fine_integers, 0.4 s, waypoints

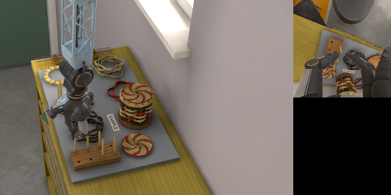R 487 -127 158, -2 10 -99, -21 97 10, 19, tips 0 -22 175, 30 122 159, 0 20 178, -30 122 159. Base. Camera 119 -1235 1315, 38 66 -65, 89 -45 7
48697,-12651,15784,3243,-31140,-1571,1879,0,-2224,17535,3034,12219,15927,0,1985,17775,-3034,12215,15931,0,0,0

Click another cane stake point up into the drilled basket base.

48793,-12562,11687,3222,-31019,-1611,1878,0,-2266,17538,3034,12510,15649,0,2052,17775,-3034,12509,15650,-2,0,-2
